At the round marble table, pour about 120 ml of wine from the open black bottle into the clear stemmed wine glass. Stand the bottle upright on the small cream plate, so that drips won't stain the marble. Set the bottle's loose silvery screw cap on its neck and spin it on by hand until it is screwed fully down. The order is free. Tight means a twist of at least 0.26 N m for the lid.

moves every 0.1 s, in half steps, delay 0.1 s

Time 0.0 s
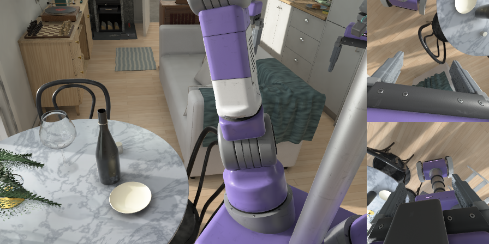C534 R618581438500600500583500444094e618524363 L536570447500600500417500556094e512517376

hold
L496506500499502503500
L489516500496502506500
L479528502493504509500
L470542506491508515500
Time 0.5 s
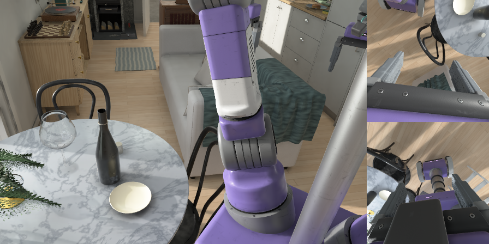C534 R618581438500600500583500444094e618524363 L534573447497600498418499557094e512517377

L457556507487510521500
L447570509485512526500
L443578509482514529500
L441578510482514529500
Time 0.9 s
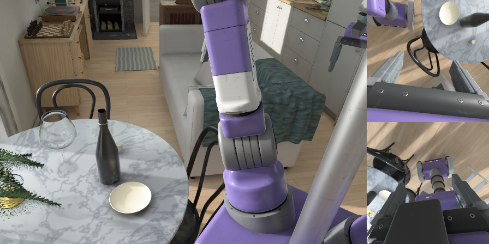C534 R618581438500600500583500444094e618524363 L525586448480597489424492564094e513518383

L441578510482514529500
L440578508482514529500
L441578510482514529500
L442576511482514529500
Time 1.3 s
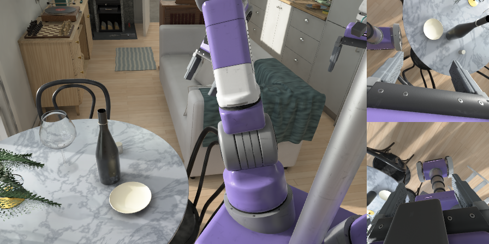C534 R618581438500600500583500444094e618524363 L512603450458588479434486574094e514520396

L442576511483514531500
L441576510483516531500
L442576511482516529500
L442574511482514529500
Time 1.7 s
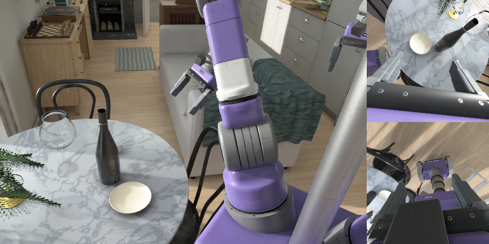C534 R618581438500600500583500444094e618524363 L499620453436573474446483583094e516526413

L443574513482514529500
L443574513482514529500
L443574513483514531500
L443574513483516531500e506592576
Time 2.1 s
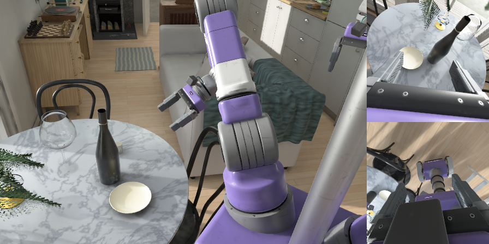C534 R618581438500600500583500444094e618524363 L486636456420553472459484590094e518540432

L440576517482516529500
L435580516482514529500
L435580514484514529500
L435578514485514526500
